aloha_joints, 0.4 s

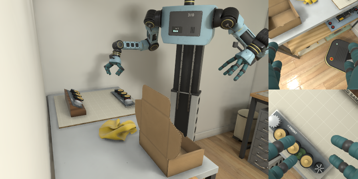R joints -51 12 49 128 58 -73 53, 230 -452 1042, 42 7 -91, 15 -99 -1, 52, tips 19 -34 117, 19 34 117, -19 34 117, -19 -34 117. L joints -38 37 40 136 87 -87 32, 315 288 1165, 29 -58 -76, -92 -40 -4, 112, tips 19 66 131, 19 -66 131, -19 -66 131, -19 66 131. Torso joints 937. Base. Camera 1338 325 1374, -84 -45 -31, -48 88 2
[-0.661, 0.640, 0.699, 2.370, 1.524, -1.521, 0.559, 1.00, 0.019, 0.066, 0.131, 0.019, -0.066, 0.131, -0.019, -0.066, 0.131, -0.019, 0.066, 0.131, -0.895, 0.205, 0.856, 2.242, 1.005, -1.280, 0.920, 0.46, 0.019, -0.034, 0.117, 0.019, 0.034, 0.117, -0.019, 0.034, 0.117, -0.019, -0.034, 0.117, 0.937, 0.000, 0.000, 0.000]

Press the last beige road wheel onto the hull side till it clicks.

[-0.662, 0.640, 0.699, 2.370, 1.524, -1.521, 0.559, 1.00, 0.019, 0.066, 0.131, 0.019, -0.066, 0.131, -0.019, -0.066, 0.131, -0.019, 0.066, 0.131, -0.889, 0.202, 0.861, 2.243, 1.001, -1.289, 0.918, 0.46, 0.019, -0.034, 0.117, 0.019, 0.034, 0.117, -0.019, 0.034, 0.118, -0.019, -0.035, 0.117, 0.937, 0.000, 0.000, 0.000]
